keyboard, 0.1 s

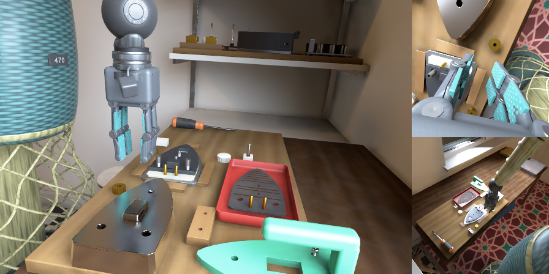R -120 191 499, 2 100 1, -99 2 15, 35. Camera 280, 2 31 95, 100 -5 0

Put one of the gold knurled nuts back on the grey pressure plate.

> a5 f4 s7
